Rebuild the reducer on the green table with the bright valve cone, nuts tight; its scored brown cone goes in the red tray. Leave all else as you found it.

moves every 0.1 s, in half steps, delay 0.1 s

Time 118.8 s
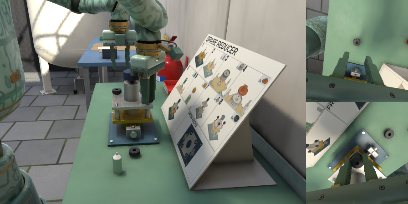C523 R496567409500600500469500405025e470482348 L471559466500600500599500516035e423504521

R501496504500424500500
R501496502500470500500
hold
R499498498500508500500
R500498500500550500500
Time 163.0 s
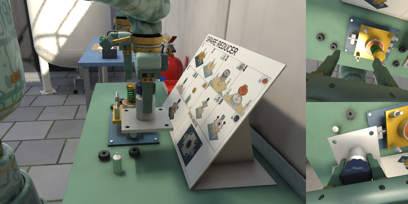C523 R496561379500600500485500599044e465488316 L481554428500600501512501401073e450483491

R530554395 L508498459
R526556403 L501498487
R518562427
R510564458
R503548484
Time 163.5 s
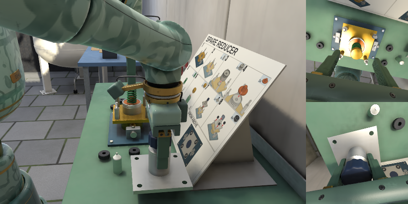C523 R504578354500600500486500599044e458495304 L484554418500600500512500401073e453483481

R499528498
R499508503
hold
hold
hold
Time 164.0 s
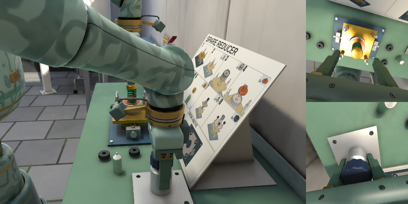C523 R504585351500600500486500599044e458499305 L484554418500600500512500401073e453483481

hold
R496512501498500501520 L503534501
L503570501
L503590501
R497506503 L503586501500502500500
